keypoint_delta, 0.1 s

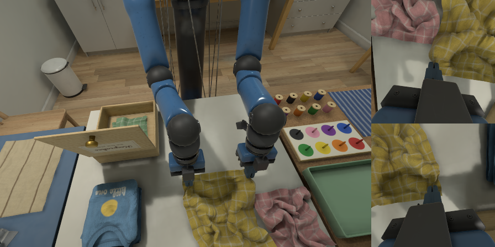R -12 546 169, 3 98 -22, -99 0 -11, 2. L 183 544 192, 2 97 -23, -99 0 -11, 2. Base. Camera 609, -3 81 58, 100 4 0

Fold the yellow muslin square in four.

R497479517510499498501499493 L498480534512499496503499498 B500500500
